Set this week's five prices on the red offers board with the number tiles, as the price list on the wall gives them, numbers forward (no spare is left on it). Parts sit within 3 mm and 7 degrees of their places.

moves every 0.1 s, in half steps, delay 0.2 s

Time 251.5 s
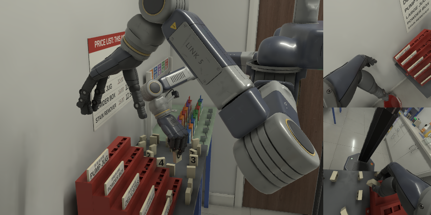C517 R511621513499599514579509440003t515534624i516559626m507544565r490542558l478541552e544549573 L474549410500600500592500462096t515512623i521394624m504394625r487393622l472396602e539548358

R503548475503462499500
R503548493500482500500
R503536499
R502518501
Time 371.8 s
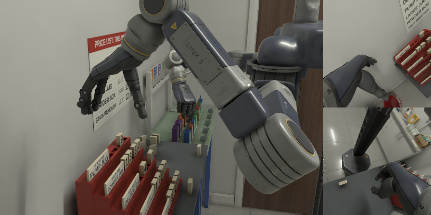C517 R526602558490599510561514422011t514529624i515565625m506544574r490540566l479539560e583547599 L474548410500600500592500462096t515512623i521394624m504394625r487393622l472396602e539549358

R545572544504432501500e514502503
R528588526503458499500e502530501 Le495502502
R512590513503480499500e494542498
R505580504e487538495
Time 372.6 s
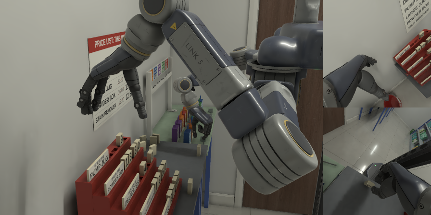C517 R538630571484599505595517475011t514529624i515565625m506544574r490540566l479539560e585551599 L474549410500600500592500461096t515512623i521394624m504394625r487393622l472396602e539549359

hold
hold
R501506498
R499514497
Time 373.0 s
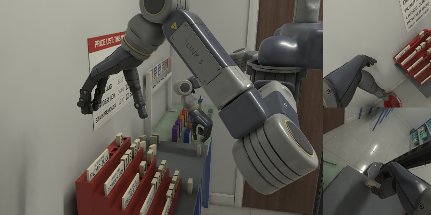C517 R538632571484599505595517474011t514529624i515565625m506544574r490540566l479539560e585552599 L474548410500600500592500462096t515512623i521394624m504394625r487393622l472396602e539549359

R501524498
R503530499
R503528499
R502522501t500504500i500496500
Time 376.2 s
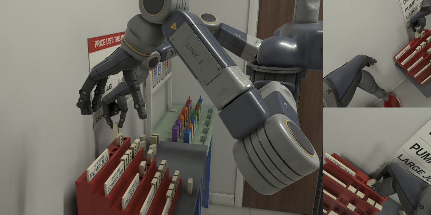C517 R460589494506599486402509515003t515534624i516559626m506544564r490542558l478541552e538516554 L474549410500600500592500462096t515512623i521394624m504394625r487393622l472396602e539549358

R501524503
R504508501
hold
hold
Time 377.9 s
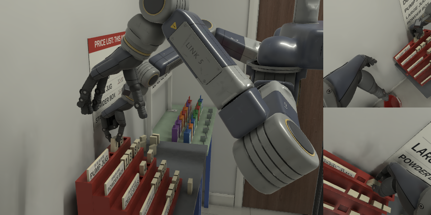C517 R459599493504599490403507524003t515534624i516559626m506544564r490542558l478541552e534521548 L474548410500600500592500462096t515512623i521394624m504394625r487393622l472396602e539549358

R503506499
R504502501502500501500
hold
hold
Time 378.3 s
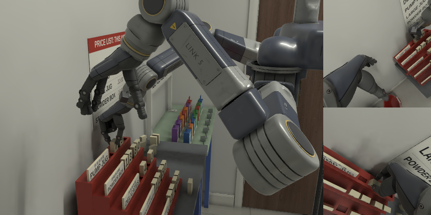C517 R458601492506600497403506525003t515534624i516559626m506544564r490542558l478541552e532522542 L474549410500600500592500462096t515512623i521394624m504394625r487393622l472396602e539549358

hold
R503502499t501504499i501495499
Rt500501500i500499500
R504500501t500499500i500501500
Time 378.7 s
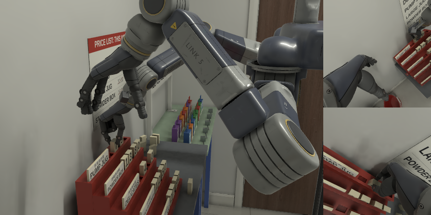C517 R458601492506600498403506525003t515534624i516559626m506544564r490542558l478541552e532522542 L474549410500600500592500461096t515512623i521394624m504394625r487393622l472396602e539549358

Rt500498500i499502500
R504498501t500497500i499504500
R504494501t500496500i499505500
R504482501m500500502r500500501l500500501
R505472504m500498504r500499504l500500503e504484500
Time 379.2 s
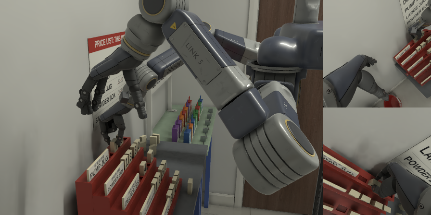C517 R459601492506600498403506525007t515531624i515562626m506544564r490542558l478541552e532522542 L474549410500600500592500462096t515512623i521394624m504394625r487393622l472396602e539549358

R514466514m500499507l500499503
R523466529501502503500t500498500i500501499r500500504l500500503
R539480548501504503500m500501504r500501503l500500503e521488554
R553494567500506504500m500501503r500500502l500500502e530498577
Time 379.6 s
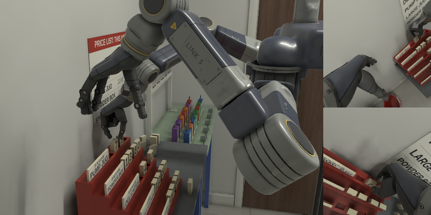C517 R460595494506600498403506525011t515529624i515566626m506543569r490541561l478540555e534518544 L474549410500600500592500462096t515512623i521394624m504394625r487393622l472396602e539548358

R566498576501506507500r500500502l500500502e538502587
R577498581503508508500m500500502e548506590
R584500581503510508500m500500502r500500502l501500501e554514591
R587500578504512510500r500499501e559518584
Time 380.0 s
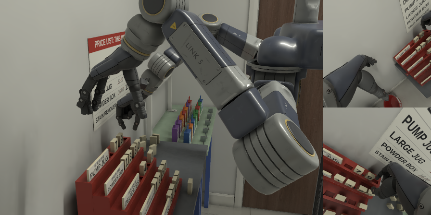C517 R472593509501600499404501529013t514527624i515567625m506544573r490541564l478540558e541516560 L474549410500600500592500461096t515512623i521394624m504394625r487393622l472396602e539549358

R580498580504512512500r500499501l501499501e563506568
R568500583506512511500e565508563
R551500587506514511500e565518558
R534502591506514511500e566532557
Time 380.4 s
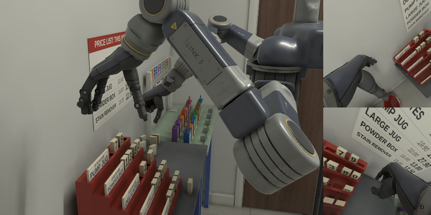C517 R490593529491600503408490539013t514527624i515567625m506543574r490540566l479540559e558518582 L474548410500600500592500462096t515512623i521394624m504394625r487393622l472396602e539549358

R512502598506514511500e563538551
R496500602506514511500e558524538
R480500604508512512500e545510522
R466500607508512512500e534510516
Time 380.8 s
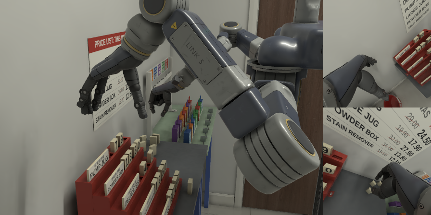C517 R493593548483598508414482547013t514527624i515567625m506543574r490540566l479539559e569524591 L474548410500600500592500462096t515512623i521394624m504394625r487393622l472396602e539549358

R457500608506512511500e525514512
R454504609507512509500e517518511
R460520609506510507500e510524508
R467538603503508508500e507536509
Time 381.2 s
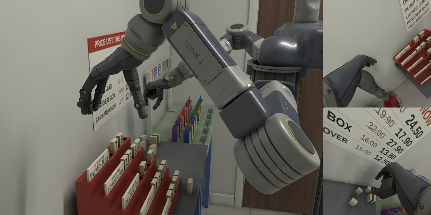C517 R483594575476596516421471554013t514527624i515567625m506543574r490540566l479539559e579527596 L474548410500600500592500462096t515512623i521394624m504394625r487393622l472396602e539549358

R476562587504506506500e501554509
R482582566504504506500e491568505
R491592539e488570502
R496592516e489572496
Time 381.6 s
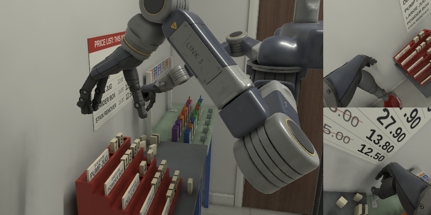C517 R477607595473594520425467557013t514527624i515567625m506543574r490540566l479539559e579538598 L474548410500600500592500461096t515512623i521394624m504394625r487393622l472396602e539549358

R499590502e488568493
R503584499
R503564499
R503536499
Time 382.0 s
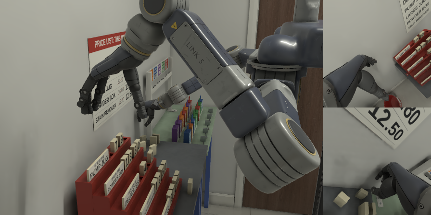C517 R476627597473594520425466557013t514527624i515567625m506543574r490540566l479539559e577553596 L474549410500600500592500462096t515512623i521394624m504394625r487393622l472396602e539549358

R503516499
R503504499
hold
hold
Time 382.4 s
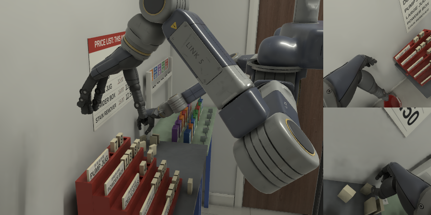C517 R476632597472594520425466557013t514527624i515567625m506543574r490540566l479539559e577557596 L474548410500600500592500462096t515512623i521394624m504394625r487393622l472396602e539549358

hold
R501504498
R501512498
R501522498e490510494
R502528501e492518493
R502528501e492518493
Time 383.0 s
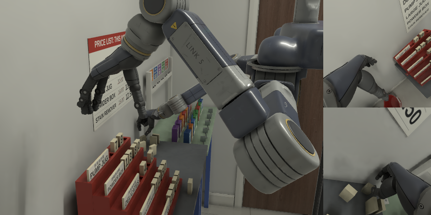C517 R476634597472594520425466557013t514527624i515567625m506543574r490540566l479539559e576559595 L474548410500600500592500462096t515512623i521394624m504394625r487393622l472396602e539549358

R503522499e496518494
R503514499
R504508501t500505500i500497500
Ri500496500
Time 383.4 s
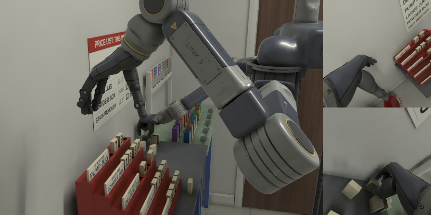C517 R476640597472594520425466557013t514527624i515567625m506543574r490540566l479539559e575563594 L474549410500600500592500462096t515512623i521394624m504394625r487393622l472396602e539549358

Rt500505500
Rt500505500i500496500
Rt500505500i500496500
Rt500505500i500496500
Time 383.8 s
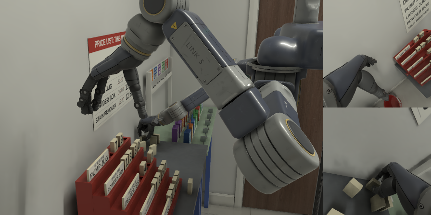C517 R476641597472594520425466557007t515532624i515564625m506543574r490540566l479539559e576563594 L474548410500600500592500462096t515512623i521394624m504394625r487393622l472396602e539549358

Rt501502499i501498499
Rt501506498i501494498m500500498r500500498l500500498
R503496499t501507497i501493497m500500497r500500497
R503484499t501508498l501500497
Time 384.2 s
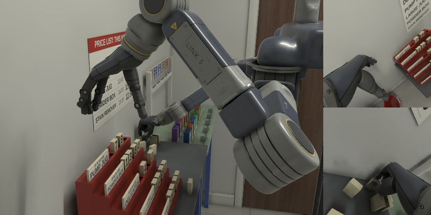C517 R476641597472594520425466557003t515534625i515562626m506544574r490540566l479539559e576563594 L474548410500600500592500462096t515512623i521394624m504394625r487393622l472396602e539549358

R503466499i501494499m500500497r500500497
R509442495500504500500m500500497r500500497l501501498e500456511
R521426485499512497500m500500497l500500498
R543436463495524496500m500500497r500500497l500500498
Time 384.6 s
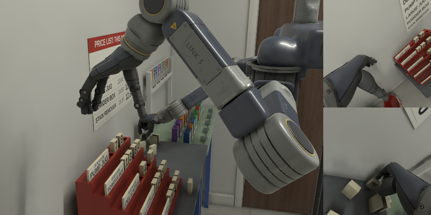C517 R476636597472594520425466557002t515535624i516561625m506544571r490540562l479539556e576558595 L474548410500600500592500462096t515512623i521394624m504394625r487393622l472396602e539549358

R563458441494536493500e492486499
R579480422492548493500m500500497r500501498l500501498e473512487
R588496410490556492500e460532477
R583510417490552494500e459544473
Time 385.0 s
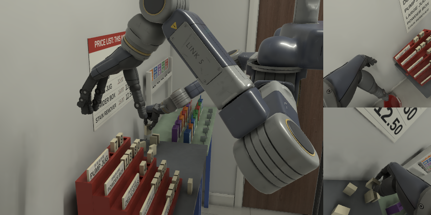C517 R485624589478595522435469570002t515535624i516561625m507544568r491540560l479540554e576553596 L474548410500600500592500462096t515512623i521394624m504394625r487393622l472396602e539549358

R571520431491544494500m500501498r499501499l500501499e466550471
R548546455495530496500e476550473
R527568476497516497500e486546477
R515562491e493534484
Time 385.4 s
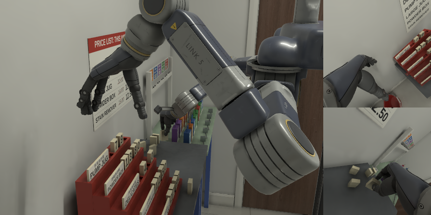C517 R502625572490597521465477591003t515535624i516561625m507544565r490541558l479541553e569561591 L474549410500600500592500462096t515512623i521394624m504394625r487393622l472396602e539549358

R506542496
R503520499
hold
R502500501
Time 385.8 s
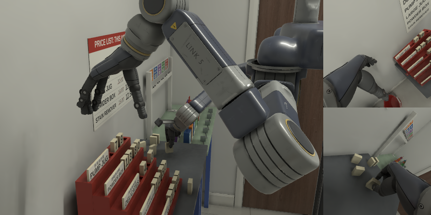C517 R506638569493598520471479593003t515535624i516561625m507545564r490542558l478541552e567569587 L474549410500600500592500462096t515512623i521394624m504394625r487393622l472396602e539549358

hold
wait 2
R503500499502502501500
R505504498507506505500
R504508495507506505500
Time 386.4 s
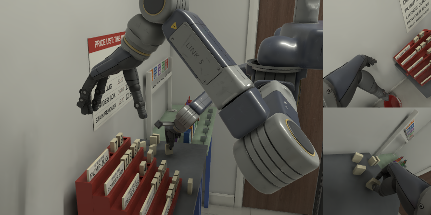C517 R506639569493598521471478593003t515535624i516561625m507545564r490542558l478541552e567570587 L474548410500600500592500462096t515512623i521394624m504394625r487393622l472396602e539549358

R503510497504502501500
R503508499
R502502501
hold
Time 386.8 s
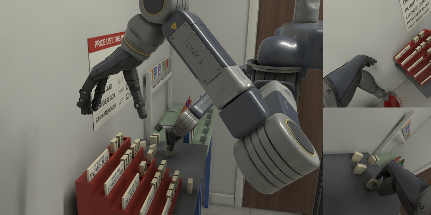C517 R506641568492597524474474593003t515535624i516561625m507545564r490542558l478541552e566572585 L474549410500600500592500462096t515512623i521394624m504394625r487393622l472396602e539549358

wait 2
Rt500503499i500497499
Rt500499500i500499500
Rt500498500i500502500
Rt500498500i500503500
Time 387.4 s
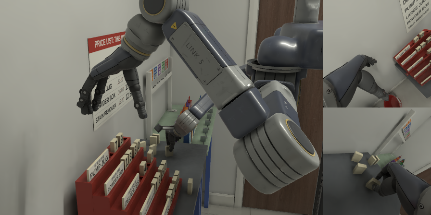C517 R506641568492597524474475593004t515534625i516561625m507545564r490542558l478541552e566572585 L474549410500600500592500462096t515512623i521394624m504394625r487393622l472396602e539549358

Rt500497500i500504500
Rt500496500m500500501
Rm500499505r500499504l500499503
Ri499500500m500500504
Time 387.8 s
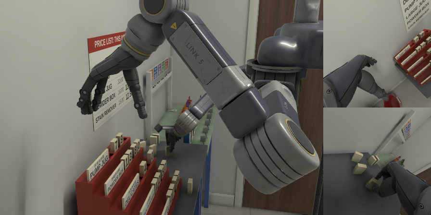C517 R506641568492597524474475593008t515531625i516564626m507545564r490542558l478541552e566572585 L474548410500600500592500462096t515512623i521394624m504394625r487393622l472396602e539549358

R502492501m500499507l500499504
R502480501500498500500r500500502l500500503
R503464503494486500500m500499504r500500502
R503448503486466497500m499500502r500500502l500500502e539442544
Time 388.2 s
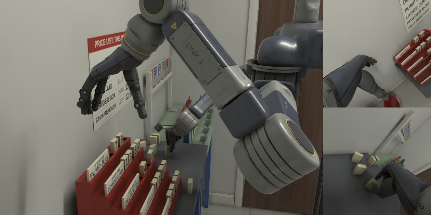C517 R506639568492597524474474593011t515529625i515565626m507544570r490541562l478540556e566572585 L474549410500600500592500462096t515512623i521394624m504394625r487393622l472396602e539549358

R502450505480442490500m499500502r500500502e564422556
R503470508473418481500r500500502e590414556
R502488505472410474500m500500501r500500502e582412542
R500496504478418474500l501499501e549418522
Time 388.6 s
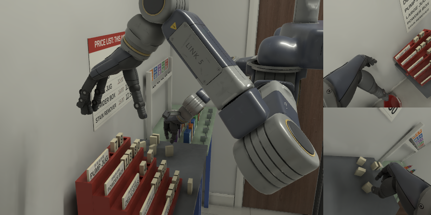C517 R506630568494600507436491576010t515529625i515565626m506543574r490541564l478540558e580556597 L474549410500600500592500461096t515512623i521394624m504394625r487393622l472396602e539549358

R497498503482426475500
R496498500487430478500e487422495
R496496500492436482500
R496496500495438485500
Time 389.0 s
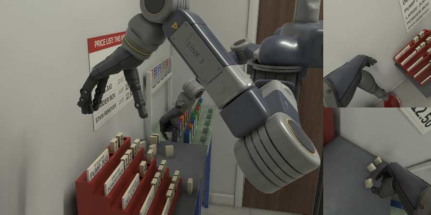C517 R506629569512599496407513534010t515529625i515565626m506543574r490540566l479539559e586542600 L474548410500600500592500462096t515512623i521394624m504394625r487393622l472396602e539549358

R498498499498436488500
R501500498500430494500
R503500497500426496500e510556506
R505500498497420501500e517586505
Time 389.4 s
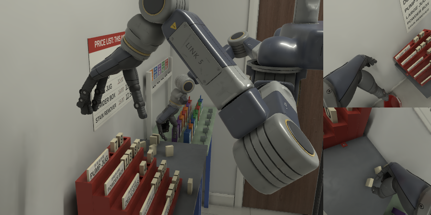C517 R505629569523597504405524479010t515529625i515565626m506543574r490540566l479539559e583537599 L474548410500600500592500462096t515512623i521394624m504394625r487393622l472396602e539549358

R505500498495414507500e523592501
R506500500491412511500
R506498502483412515500
R505498504477412514500e478548485
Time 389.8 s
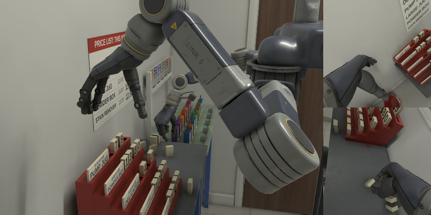C517 R506629569514598513435519426010t515529625i515565626m506543574r490540566l479539559e587555599 L474548410500600500592500461096t515512623i521394624m504394625r487393622l472396602e539549358

R504500506471408512500
R501500507469406507500e415522466
R500502504473416502500
R499502502481434499500
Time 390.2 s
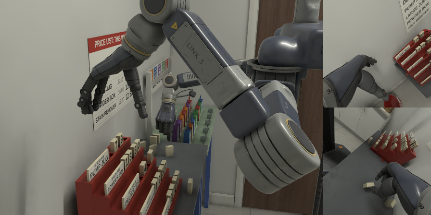C517 R506629569501600496497496400010t515529625i515565626m506543574r490540566l479539559e576563594 L474548410500600500592500462096t515512623i521394624m504394625r487393622l472396602e539549358

R503508499490462498500
R504514500498484499500
R506510502500494500500
hold
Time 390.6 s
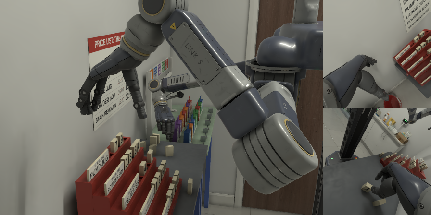C517 R505631569505599487528486405010t515529625i515565626m506543574r490540566l479539559e564564588 L474549410500600500592500462096t515512623i521394624m504394625r487393622l472396602e539549358

hold
R502500501
hold
hold
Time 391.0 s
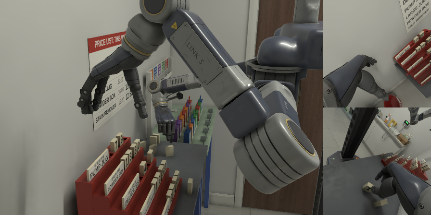C517 R506632569505599487529486405010t515529625i515565626m506543574r490540566l479539559e563565587 L474548410500600500592500462096t515512623i521394624m504394625r487393622l472396602e539549358

R503506499
R501514498
R501522498
R503528499e487506488
R502528501
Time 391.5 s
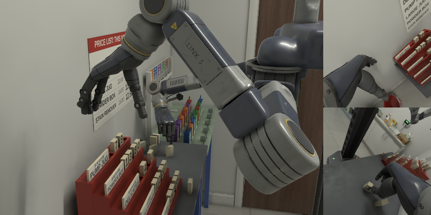C517 R506634569505599487529486405010t515529625i515565626m506543574r490540566l479539559e562566585 L474548410500600500592500462096t515512623i521394624m504394625r487393622l472396602e539549358

R502522501
R503512499e497516490
Re501520492
Re503520493
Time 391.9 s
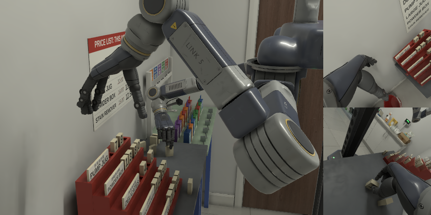C517 R505639569505599487529486405010t515529625i515565626m506543574r490540566l479539559e561568584 L474549410500600500592500462096t515512623i521394624m504394625r487393622l472396602e539549358

Re501520492
Rt500506500i500494500
R502502501e496512490
R502504501t500506500i501494500e495508491
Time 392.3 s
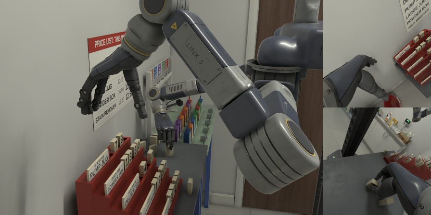C517 R505640569505599487529486405010t515529625i515565626m506543574r490540566l479539559e562572582 L474549410500600500592500462096t515512623i521394624m504394625r487393622l472396602e539549358

R503504499t500505500i501493500
Rt501504499i501495499
Rt501508497i501491497m500500497r500500497l500500498
R504494501
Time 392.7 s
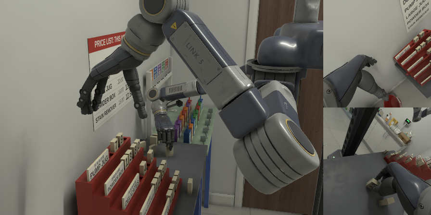C517 R505640569505599487529486405003t515534625i516560627m506543574r490540566l479539559e561574581 L474548410500600500592500462096t515512623i521394624m504394625r487393622l472396602e539549358

R504482500t501511497i502490497m500500497r500500497l501500497
R503464499m500500497r500500497
R502438501t501510498m500500497l501501498
R498418495500506500500i501490497m500500497r500500497l500500498
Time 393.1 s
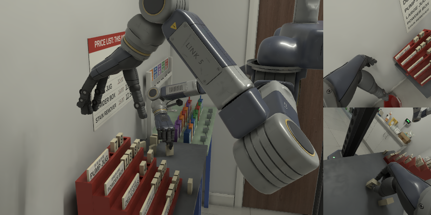C517 R506639569505599487529486405002t515534624i516558626m506544571r490540563l479539557e562573582 L474549410500600500592500462096t515512623i521394624m504394625r487393622l472396602e539549358

R488410476500518500500e521474523
R476406452501532498500m500500497r500501497l500500498
R461406426501548496500
R449406406501564496500
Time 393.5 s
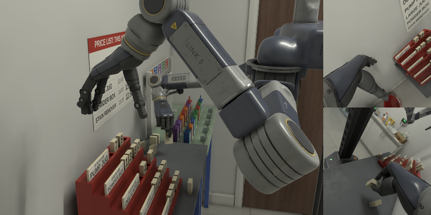C517 R504622567504599487523486404002t515534625i516559626m506544568r490540560l479540554e566569587 L474548410500600500592500462096t515512623i521394624m504394625r487393622l472396602e539549358

R443404395500576496500m500501498r500501499l500501499
R438406391500580496500
R438416391500580496500e482468501
R442430393497580497500e470452499
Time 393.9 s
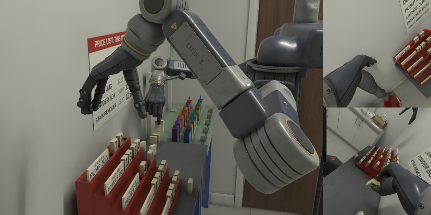C517 R491599544501599488470488405002t515534625i516558626m506544565r490542558l478540553e569566589 L474548410500600500592500462096t515512623i521394624m504394625r487393622l472396602e539549358

R444454398497576497500
R446476405496572499500
R447490406498570499500e432472455
R446498405498570499500e417504428
